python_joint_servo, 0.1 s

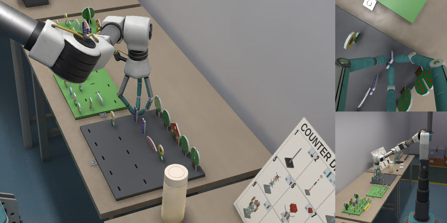R joints 55 34 -82 85 61 -76 59, 584 -184 42, 0 0 -100, 99 -11 0, 12, tips 0 -12 199, 11 7 199, -11 6 199. Torso joints 468. Base. Camera -99 -1442 1124, 43 67 -60, 86 -50 5
arm.servo_j([0.957, 0.602, -1.430, 1.491, 1.070, -1.321, 1.023])
arm.gripper.move(0.012)
arm.move_thumb(0.000, -0.012, 0.199)
arm.move_index(0.011, 0.007, 0.199)
arm.move_middle(-0.011, 0.006, 0.199)
torso.move(0.468)
base.move(0.000, 0.000, 0.000)

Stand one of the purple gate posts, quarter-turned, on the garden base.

arm.servo_j([0.956, 0.601, -1.431, 1.489, 1.069, -1.319, 1.023])
arm.gripper.move(0.005)
arm.move_thumb(0.000, -0.007, 0.199)
arm.move_index(0.008, 0.005, 0.199)
arm.move_middle(-0.007, 0.003, 0.199)
